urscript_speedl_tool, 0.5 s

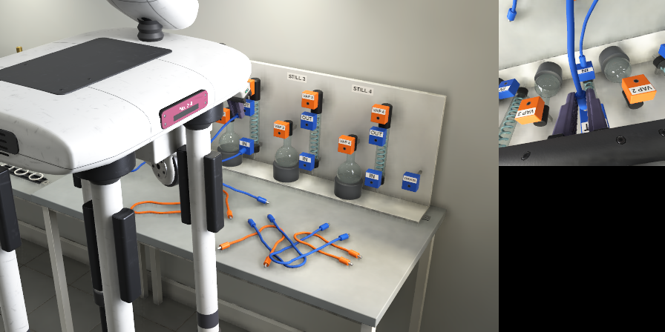R -31 749 1892, 20 92 33, -86 0 52, 14. Base. Camera 999, 0 44 90, 100 -1 0

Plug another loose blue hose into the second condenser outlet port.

speedl(in_tool([-0.026, 0.015, 0.014, 0.00, 0.00, 0.00]), a=5)
rq_move(255)
set_base([0.000, 0.000, 0.000])
